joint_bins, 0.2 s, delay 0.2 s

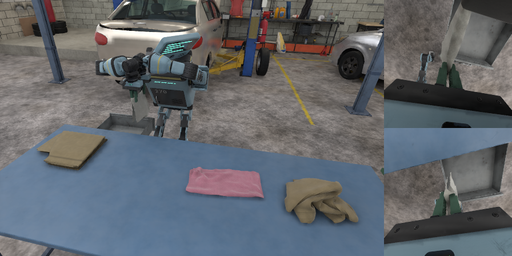R joints 145 20 -86 84 -71 103 66, 529 -79 1010, -1 0 -100, 0 -100 0, 10. L joints 149 1 -83 89 115 -98 92, 400 -77 1010, -1 1 -100, 1 -100 -1, 7. Torso joints 290. Base. Camera 1731 501 1588, -85 -16 -51, -20 98 2

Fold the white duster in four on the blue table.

128 128 128 128 128 128 128 14 128 128 128 128 128 128 128 14 128 127 102 128
